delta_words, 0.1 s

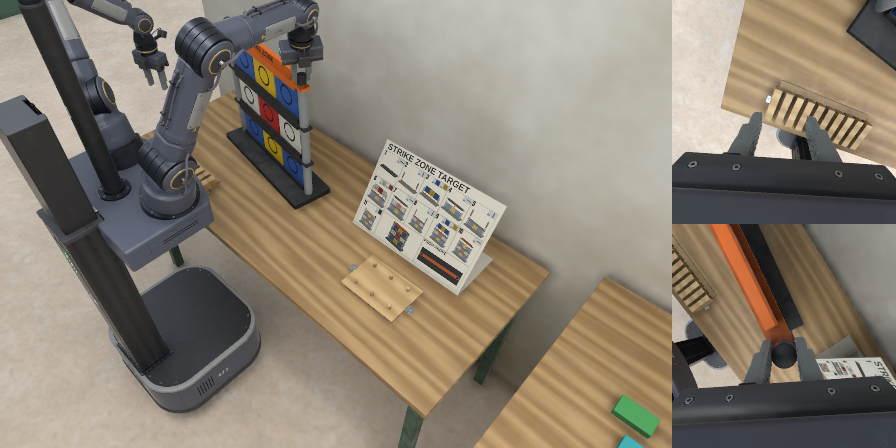R -102 757 1271, -7 96 27, 97 -1 26, 27. L -627 953 1555, -1 100 0, 89 0 -47, 51. Base. Camera 1227, 0 73 68, 100 1 0

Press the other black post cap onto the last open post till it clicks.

R right 1 down 6 near 1 close 15 L right 0 B500500500
